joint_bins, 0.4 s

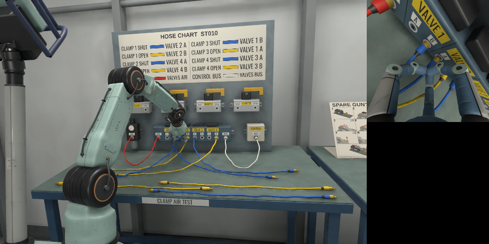R joints 20 20 91 46 27 16, 633 -156 95, 64 7 -76, 28 -95 16, 0, tips 0 -9 133, 6 2 129, -5 8 135. Torso joints 151. Base. Camera -706 -402 463, 97 16 -19, 15 -99 -4

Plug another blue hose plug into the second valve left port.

127 131 127 138 122 119 0 128 128 128 128 128 128 128 128 128 128 128 128 128
